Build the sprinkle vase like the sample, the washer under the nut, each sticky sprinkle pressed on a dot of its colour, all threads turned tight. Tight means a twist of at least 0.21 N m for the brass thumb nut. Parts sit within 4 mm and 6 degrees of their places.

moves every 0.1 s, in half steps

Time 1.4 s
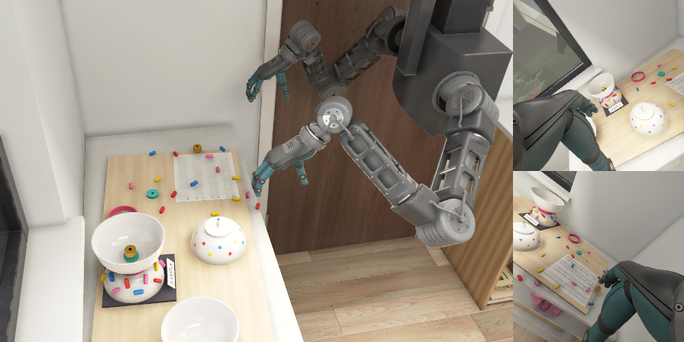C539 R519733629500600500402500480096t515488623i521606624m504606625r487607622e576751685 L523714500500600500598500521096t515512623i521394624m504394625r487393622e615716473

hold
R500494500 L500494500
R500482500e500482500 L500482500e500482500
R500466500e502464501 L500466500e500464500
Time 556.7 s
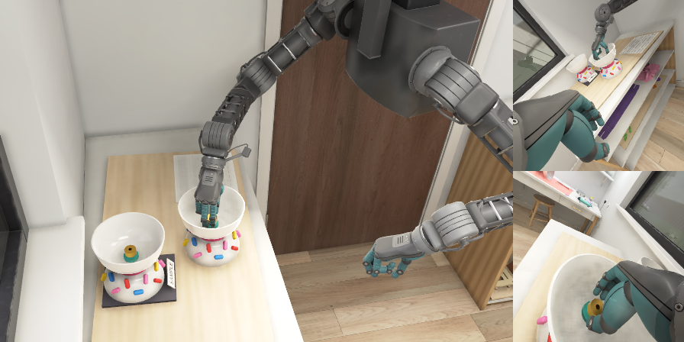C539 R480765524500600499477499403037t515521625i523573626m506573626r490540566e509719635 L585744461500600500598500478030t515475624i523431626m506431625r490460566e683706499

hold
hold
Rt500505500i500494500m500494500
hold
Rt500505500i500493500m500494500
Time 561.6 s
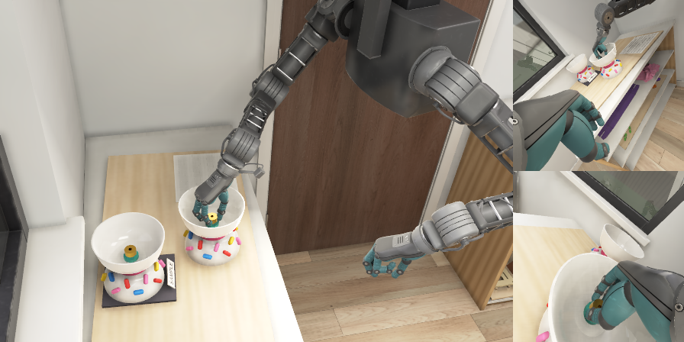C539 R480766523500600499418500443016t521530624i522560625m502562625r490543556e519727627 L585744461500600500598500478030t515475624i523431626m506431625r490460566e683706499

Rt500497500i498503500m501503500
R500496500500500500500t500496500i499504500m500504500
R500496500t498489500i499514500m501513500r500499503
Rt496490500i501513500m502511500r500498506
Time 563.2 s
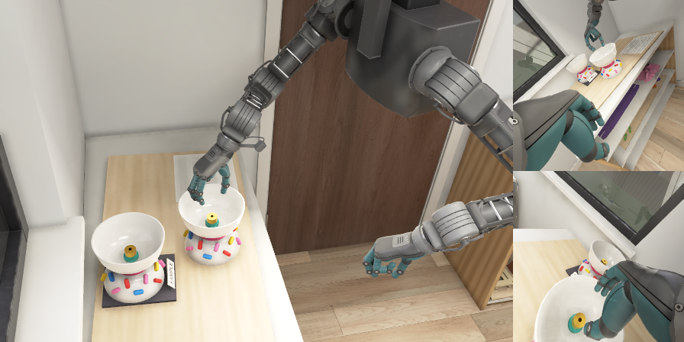C539 R480745524500600499418500443055t515512624i524581625m506582625r490540566e514722625 L585744461500600500598500478030t515475624i523431626m506431625r490460566e683706499

R471438556e468482536
R460446579502502501500e464484560
R454466592e472490573
R453482596501502498500e484496579
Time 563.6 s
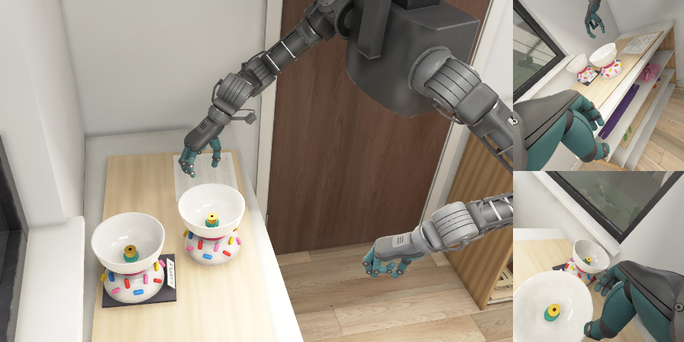C539 R473733537499600500417499444055t515512624i524581625m506582625r490540566e508719637 L585744461500600500598500478030t515475624i523431626m506431625r490460566e683706499

R453492596501502498500e490498581
R461496578
R474500548
R488500521
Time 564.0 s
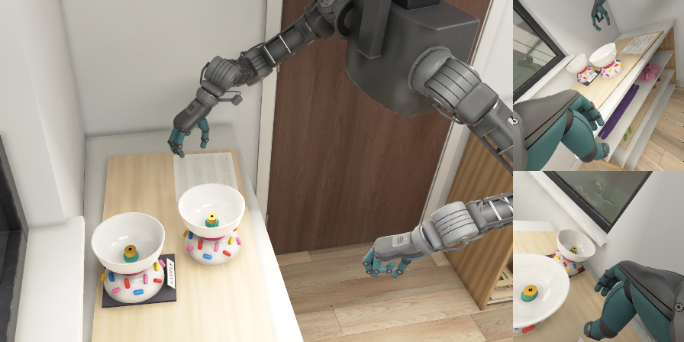C539 R464731556500600500417500445055t515512624i524581625m506582625r490540566e507718651 L585744461500600500598500478030t515475624i523431626m506431625r490460566e683706499

R495500507
hold
hold
hold
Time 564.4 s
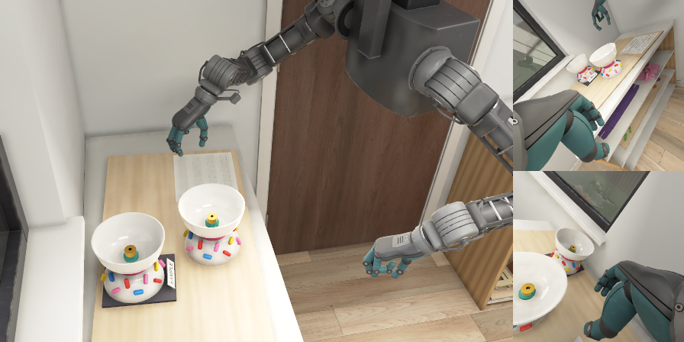C539 R463731557500600500417500445055t515512624i524581625m506582625r490540566e507718652 L585744461500600500598500478030t515475624i523431626m506431625r490460566e683706499

hold
hold
hold
hold
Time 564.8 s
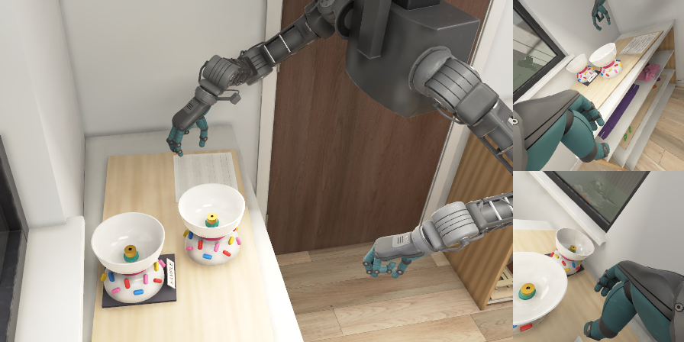C539 R463731557500600500417500445055t515512624i524581625m506582625r490540566e507718652 L585744461500600500598500478030t515475624i523431626m506431625r490460566e683706499

hold
hold
hold
hold
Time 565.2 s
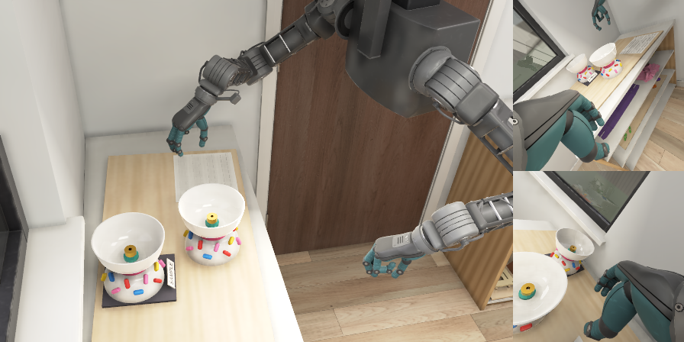C539 R463731557500600500417500445055t515512624i524581625m506582625r490540566e507718652 L585744461500600500598500478030t515475624i523431626m506431625r490460566e683706499

done
